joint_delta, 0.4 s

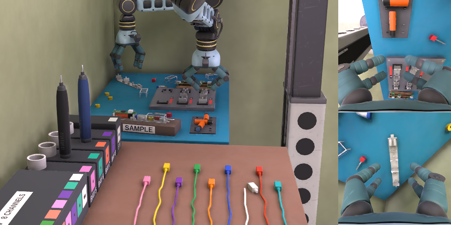R joints 26 25 -31 75 33 -89 -16, 493 -250 72, -1 0 -100, 80 59 -1, 60, tips 19 -37 131, 19 39 132, -19 39 132, -19 -39 132. L joints 54 43 -117 129 -147 67 102, 199 99 77, 0 -11 -99, 100 0 0, 33, tips 19 25 109, 19 -24 110, -19 -24 109, -19 24 109. Torso joints 905. Base. Camera 160 1763 526, 9 -95 -30, -100 -9 0

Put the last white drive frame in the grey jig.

R516484483419498561435473t500512499i500486500m500485500r500515500 L519616455528471415447499t500500500i500500500m500500500r500500500 B500500500
